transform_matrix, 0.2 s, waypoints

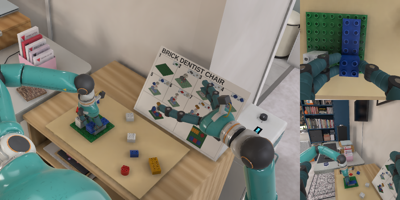R 389 -118 502, 31 95 -7, 95 -31 3, 126, tips 0 -75 146, 12 74 147, -12 74 147. L 488 280 64, 17 0 -98, -14 -99 -2, 25, tips 0 20 144, 12 -22 146, -12 -22 146. Base. Camera -302 -397 1140, 65 36 -67, 55 -83 9
right matrix: -0.002 0.950 0.314 0.389 0.074 -0.313 0.947 -0.118 0.997 0.025 -0.069 0.502; gripper: 0.126; thumb: 0.000 -0.075 0.146; index: 0.012 0.074 0.147; middle: -0.012 0.074 0.147
left matrix: 0.975 -0.135 0.174 0.488 -0.137 -0.991 0.001 0.280 0.172 -0.025 -0.985 0.064; gripper: 0.025; thumb: 0.000 0.020 0.144; index: 0.012 -0.022 0.146; middle: -0.012 -0.022 0.146
base: 0.000 0.000 0.000

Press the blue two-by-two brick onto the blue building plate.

right matrix: -0.002 0.950 0.314 0.389 0.074 -0.313 0.947 -0.118 0.997 0.025 -0.070 0.502
left matrix: 0.976 -0.135 0.169 0.488 -0.137 -0.991 -0.001 0.280 0.167 -0.022 -0.986 0.056; gripper: 0.010; thumb: 0.000 -0.005 0.132; index: 0.012 0.001 0.137; middle: -0.012 0.001 0.138
